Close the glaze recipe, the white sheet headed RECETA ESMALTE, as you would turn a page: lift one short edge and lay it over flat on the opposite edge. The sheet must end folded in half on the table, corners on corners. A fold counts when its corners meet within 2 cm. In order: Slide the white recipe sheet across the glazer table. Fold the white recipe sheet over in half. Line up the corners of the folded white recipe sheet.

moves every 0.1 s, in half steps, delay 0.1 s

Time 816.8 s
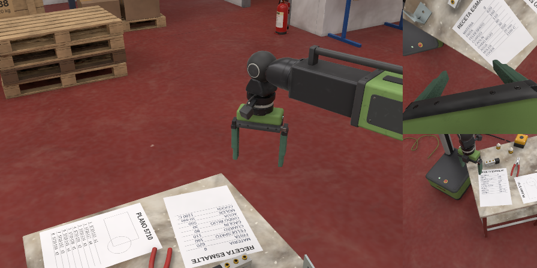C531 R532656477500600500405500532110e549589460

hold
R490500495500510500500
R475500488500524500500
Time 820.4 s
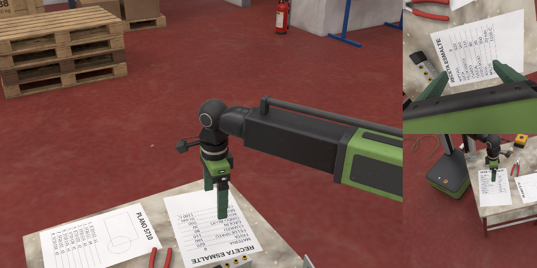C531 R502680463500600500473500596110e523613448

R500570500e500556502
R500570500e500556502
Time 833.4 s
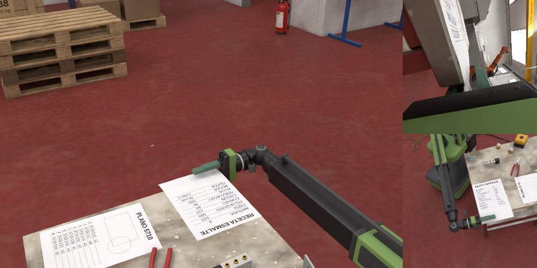C531 R485704528410500456499400500019e557704535

hold
hold
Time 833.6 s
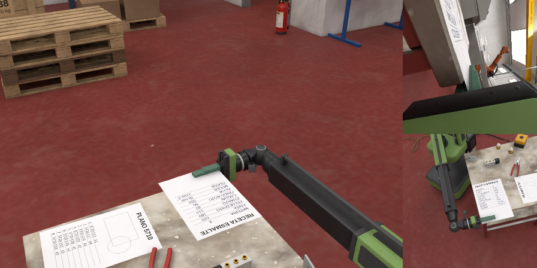C531 R485704528410500456499400500002e557704535

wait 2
R500496500
R500482500e500484500
R500464500e500466500
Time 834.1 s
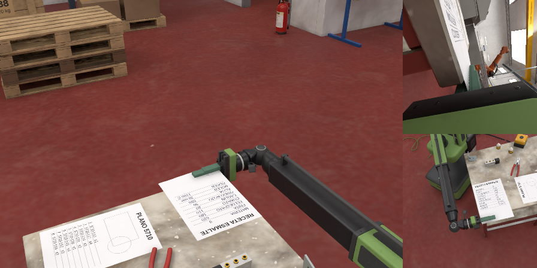C531 R485704528410500456500400500002e557704535

R500446500e500450500
R500434500e500444500
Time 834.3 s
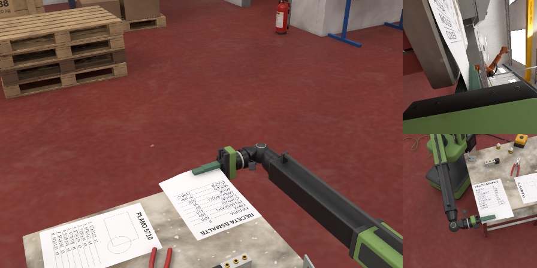C531 R485701528410500456500400500002e557702535

R500430500e500444500
R500432500e500444500
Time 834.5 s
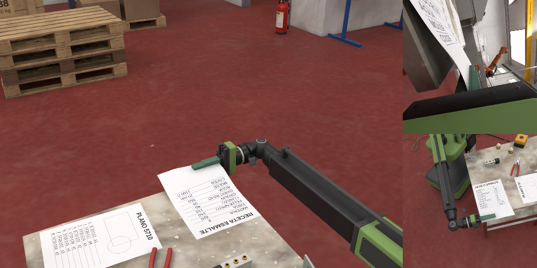C531 R485695528410499456500400501002e557697535

R500442500e500444500
R500458500502500498500e500450500
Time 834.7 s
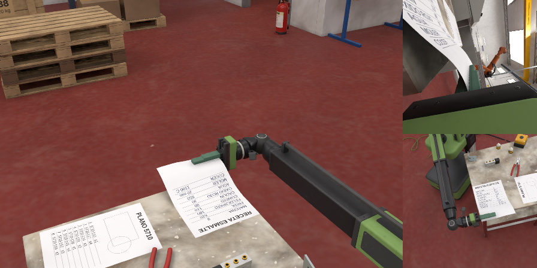C531 R485690528410499456501400501002e557692535

R500476500
hold
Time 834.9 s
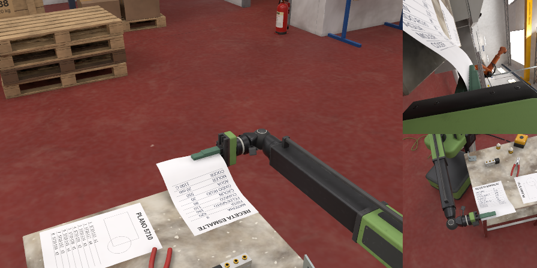C531 R485686528410500456500400500002e557687535

hold
hold
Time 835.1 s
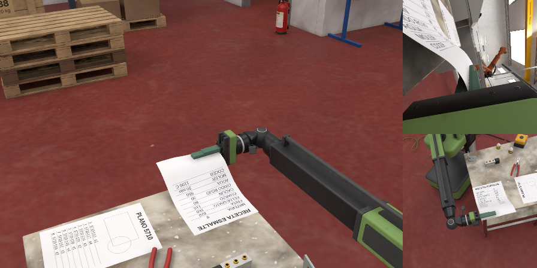C531 R485686528410500456500400500002e557686535

R502500498540500519500
R503500494580500539500
R505500490613500556500
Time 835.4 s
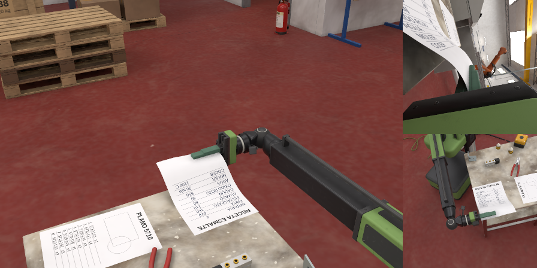C531 R485686528410500456503400495002e557686535

R507500485624500561500
R510500481630500563500
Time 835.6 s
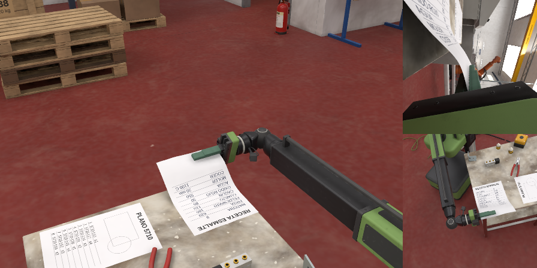C531 R486686527410500456517408464002e558686534

R512500477632500565500
R514500475632500565500
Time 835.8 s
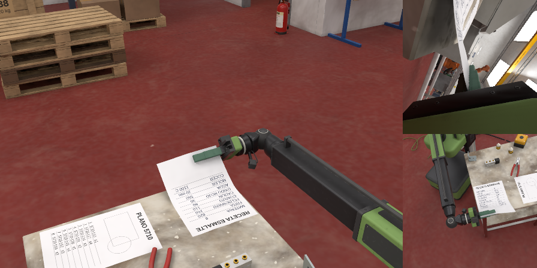C531 R487686525410500456532433434002e558686533

R513500471632498565500
R515500469632498565500
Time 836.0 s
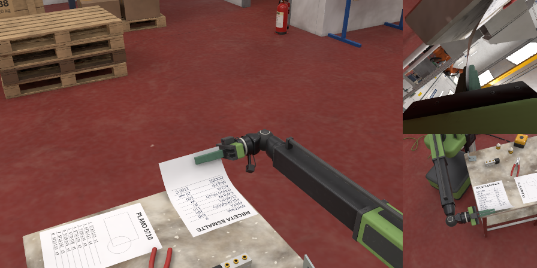C531 R488686523410500456542470414002e559686531

R517500466632500565500
R519500462632500565500
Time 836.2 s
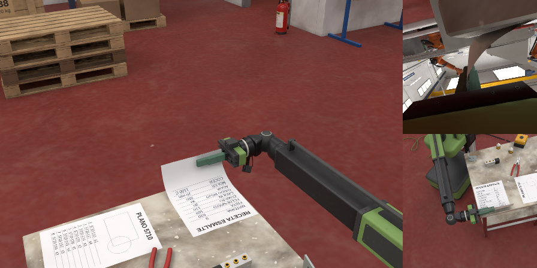C531 R489686521410500456544513411002e561686528

R520498458632500565500
R524498454628500563500
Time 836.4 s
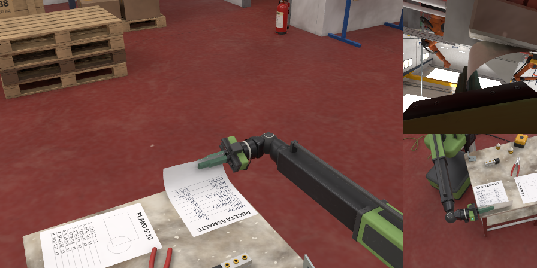C531 R490686518410500456537554424002e562686525

R527500445620500558500
R536504429584498539500
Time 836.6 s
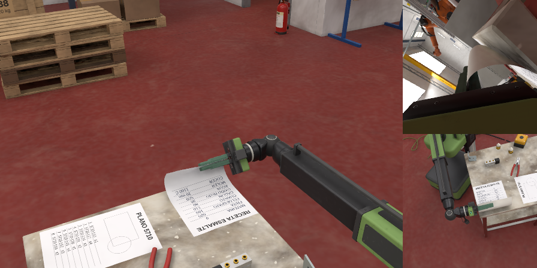C531 R492686514410500456524584451002e564686521

R542510412546498518500
R551520397520498500500
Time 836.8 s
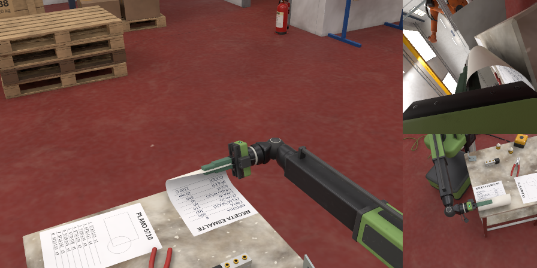C531 R495686508410500456511597479002e567686516

R555530391511498491500
R556540389509498485500
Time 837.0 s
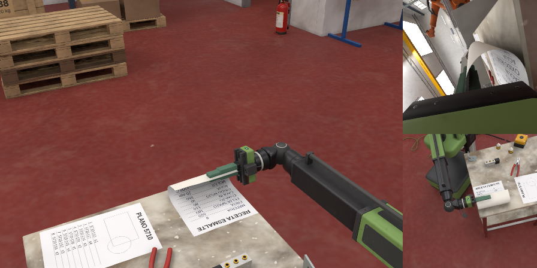C531 R499687500410502456509599486002e571686507

R555546393510498481500
R546546406508498481500
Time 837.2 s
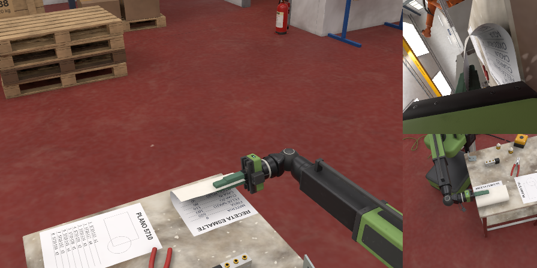C531 R504690490410507456513598488002e576686498

R538542426509498483500
R522528454
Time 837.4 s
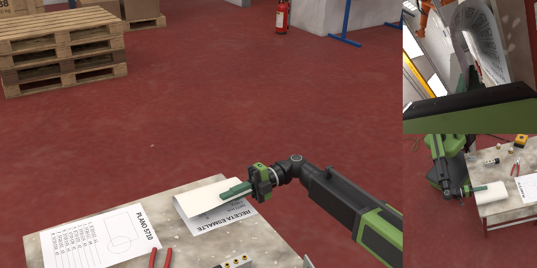C531 R508694482411512457518598491002e580686489

hold
R503506494
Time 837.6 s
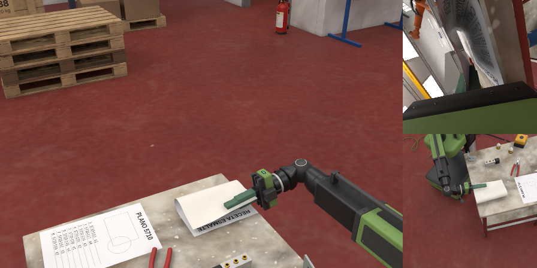C531 R511697477411517457522597493002e582686484

hold
hold
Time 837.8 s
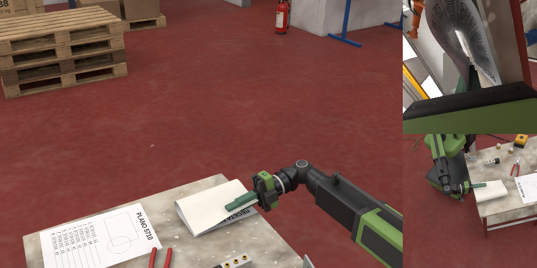C531 R511698476412518456523597493002e582686483

hold
R502498498460510479519
R503498494418518459500
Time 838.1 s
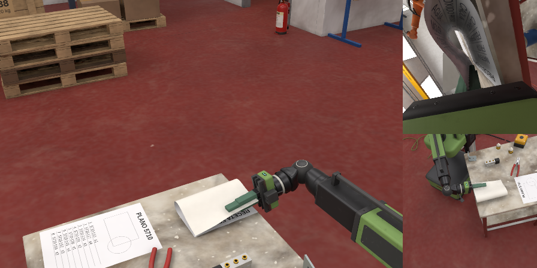C531 R511698476412518456523597494002e582686483

R504500496389524444500
R502504498380524438500
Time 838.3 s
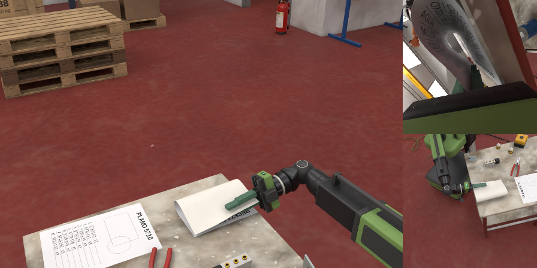C531 R511697475412518457531591474017e582686482

R498510502378526434500
R496514504384526436500
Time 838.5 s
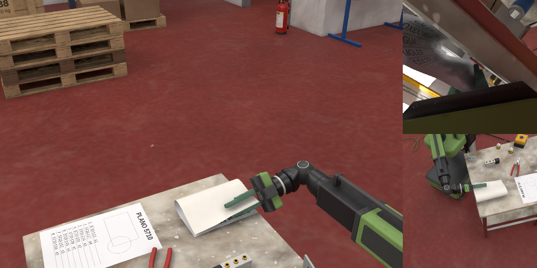C531 R511698475412518457542570442021e583686482

R498512504418518453500
hold
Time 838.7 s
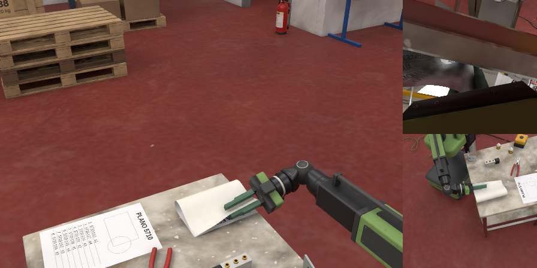C531 R511699475412519457547536420021e582686482

R500502502
hold
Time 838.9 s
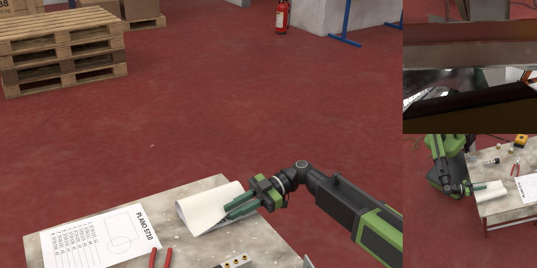C531 R511700476412521457547517413021e582686483

hold
hold
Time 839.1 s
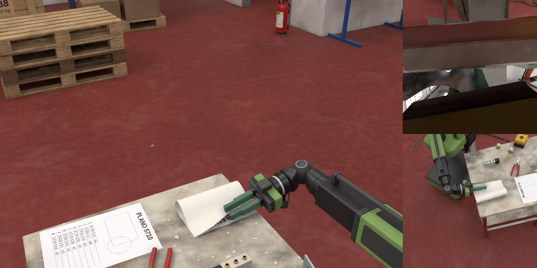C531 R511700476412521457547515413021e582686483

R503498492485504493522
R507496485467508485500
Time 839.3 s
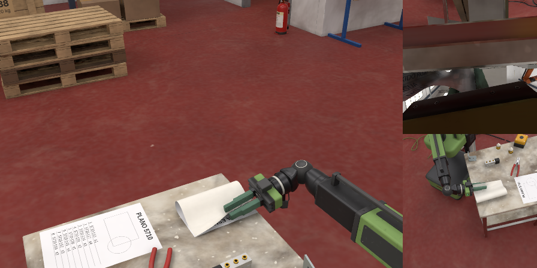C531 R511700476412521457547515413021e582686483

R503488490435514474500
R498478504409518466500
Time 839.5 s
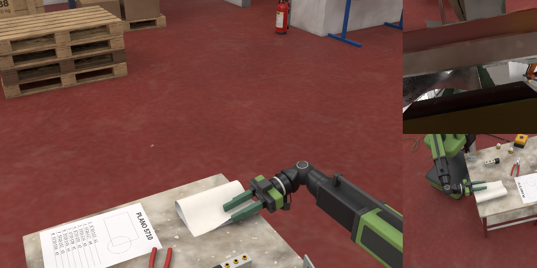C531 R512699474412520457545502411042e582686482

R491470517390520459500
R488468525380520454500
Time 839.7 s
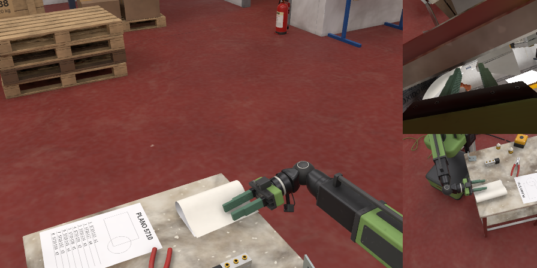C531 R511697475412517457538472412043e583686482

R487470529377518453500
R485474533375516451500
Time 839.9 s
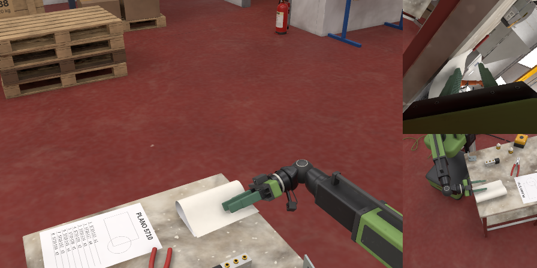C531 R510695477411514456527438426043e582686484

R483476536375514449500
R483480534381512450500
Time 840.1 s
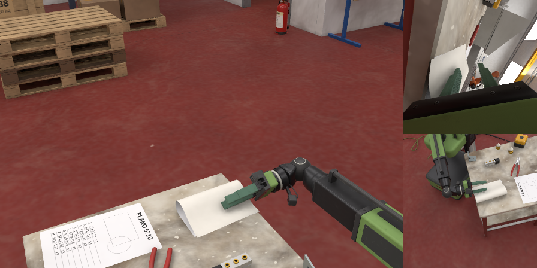C531 R509693480411510456513413453043e581686486

R488486523417508465500
R495492512456504482500
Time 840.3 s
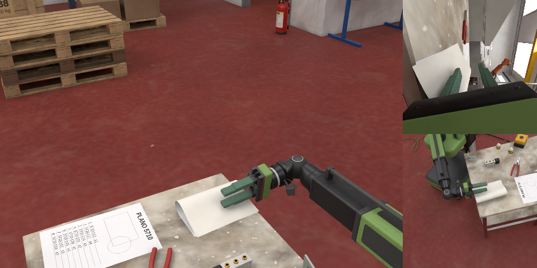C531 R508691483411508456498401485043e579686490

R498496504
hold
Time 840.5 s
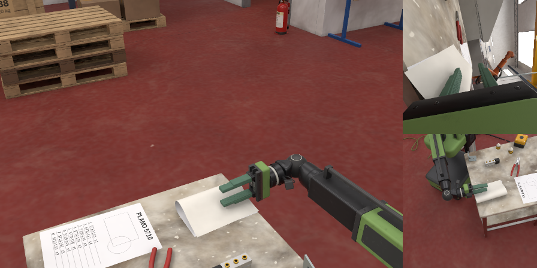C531 R507691484411507456494400496043e579686491

hold
hold
R493496507479502490503
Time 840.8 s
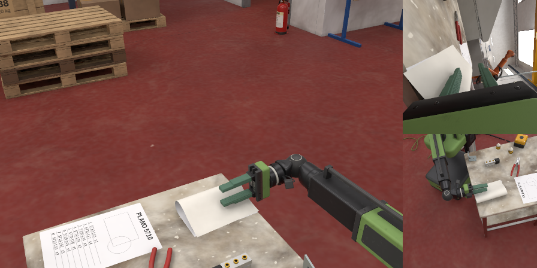C531 R507691484411507456493400497043e579686491

R487494513454504480500
R480496522429506466500
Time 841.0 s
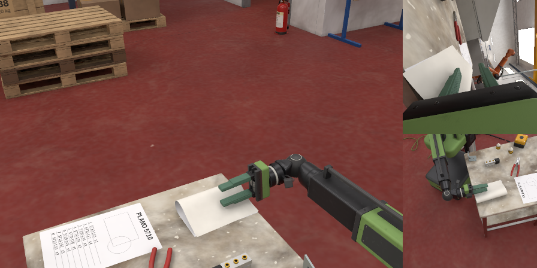C531 R506690484411507456491400503046e579686491

R476502528414508455500
R479514530409508448500
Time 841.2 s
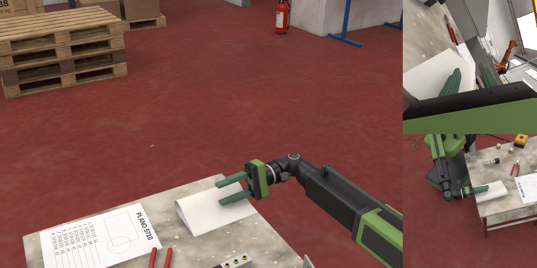C531 R505690486410506456481405525046e577686493

R482524528413510445500
R488532523423510447500
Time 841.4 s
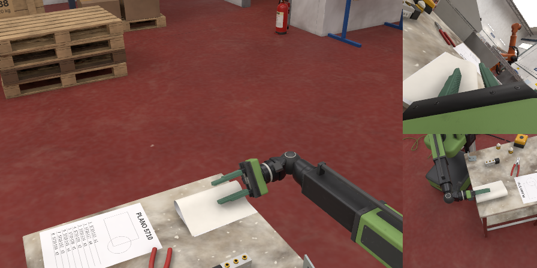C531 R503691489411508456468419550046e575686496

R490534519431512448500
R493534517440512453500
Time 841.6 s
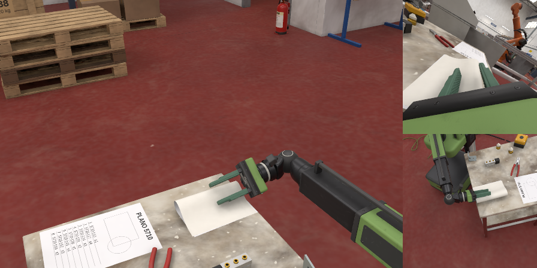C531 R502694491411512456458439567046e574686498

R493530515444512457500
R495526512449512462500
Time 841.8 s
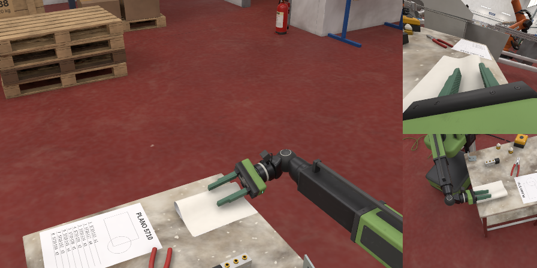C531 R501697492412517456454458578046e573686499

R495522510453512464497
R497518506457512470496
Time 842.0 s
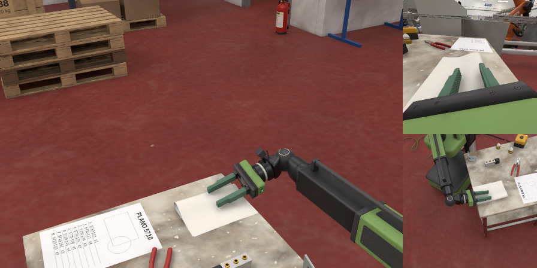C531 R501699493412520457453476585045e572686500

R498516504464510475500
R498510502477506484503
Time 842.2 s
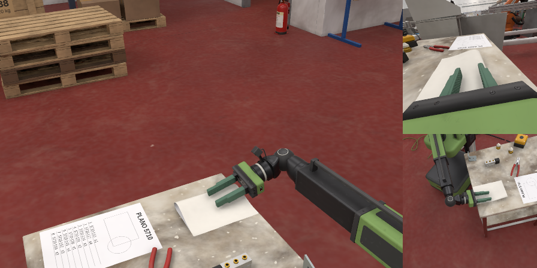C531 R500701494412522457454491588042e571686501

R500506502
hold
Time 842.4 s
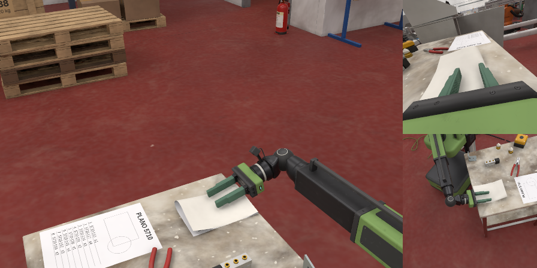C531 R500701494413523457456499590045e571686501

R500502500500500498500
hold
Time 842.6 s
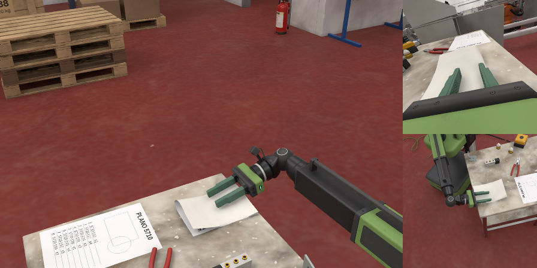C531 R500701494413523457456500590045e571686501

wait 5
R500494502e500492500
R500478502e500476500
R500458500e500458500
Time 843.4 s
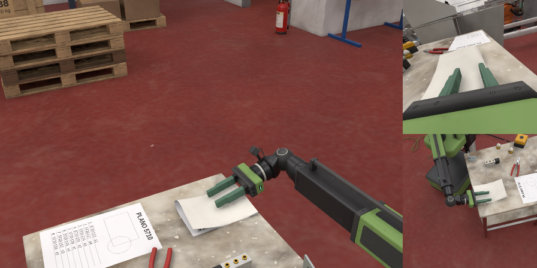C531 R500701494413524457456500590045e571685501

R500444500e502448498
R500440500e502444498
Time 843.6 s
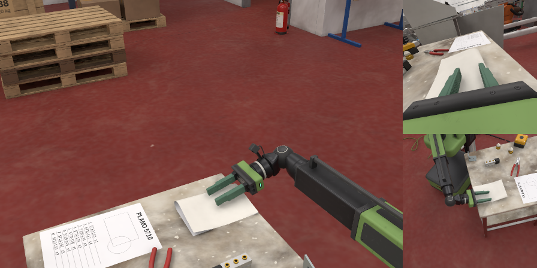C531 R500698494413524457456500590045e571682501

R500444500e500444498
R500456500e502456498
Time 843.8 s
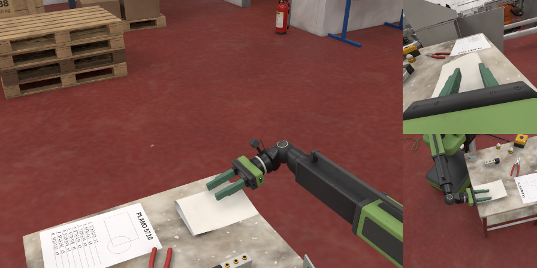C531 R500693494413524457456500590045e571677501

hold
hold
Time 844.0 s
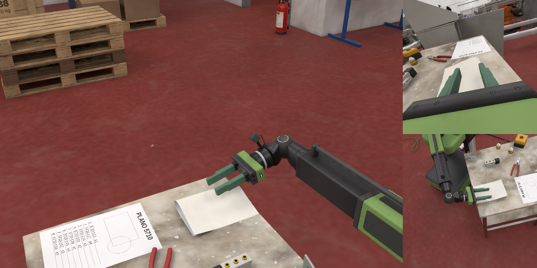C531 R500689494413524457456500590045e571673501

hold
R461504509500500500462
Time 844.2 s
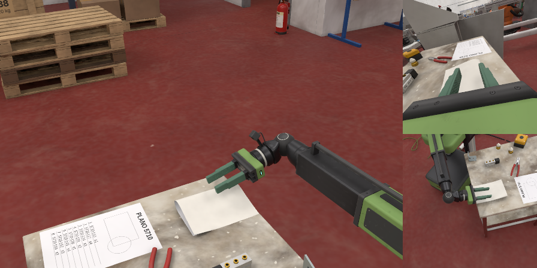C531 R500688494413524457456500590045e571672501

R427510518502500496500
R417526511505500490500
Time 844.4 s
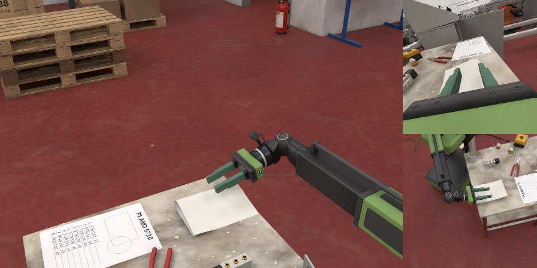C531 R499688494413524457456500590037e569672501

R436542502509502483500
R461558495512502477500
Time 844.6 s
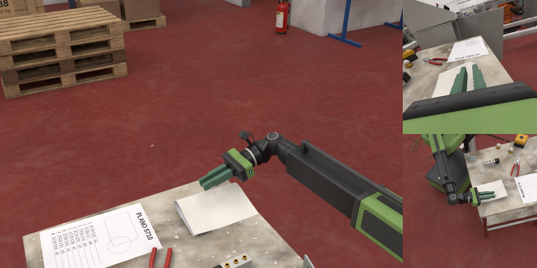C531 R491690496414527457455501589008e562672503

R480568500514502473500
R490558503512500477500
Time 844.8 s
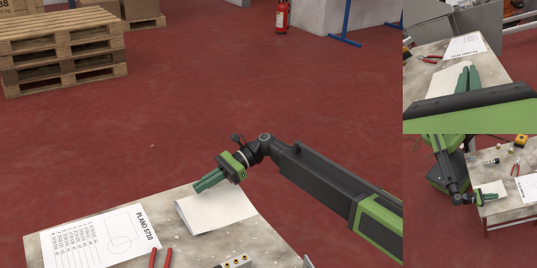C531 R487694495415533458456501590004e557672502

R496540504509500483500
R498522504
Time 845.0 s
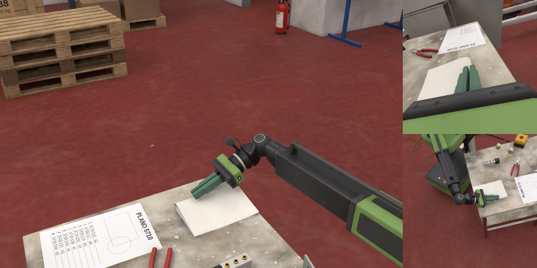C531 R486699495418541460456501590004e555672502

R500506502502500498500
R497476494495500510500
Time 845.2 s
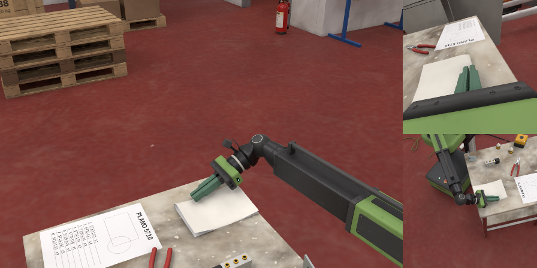C531 R486702496420544460456501590004e554672502

R491454489490500521500
R470452479490500521500
